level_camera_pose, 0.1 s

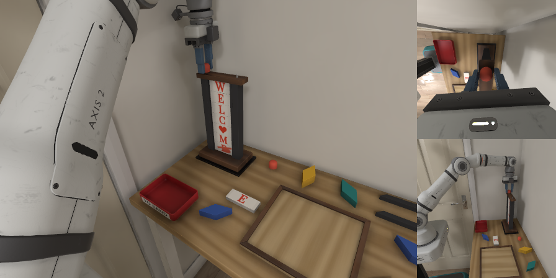R -26 198 717, 0 100 0, 52 0 86, 35. Base. Camera 526, -5 54 84, 100 8 0
R493550429500600500552500586035 B500500500

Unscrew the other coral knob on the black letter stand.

R493550429500600500587500548034
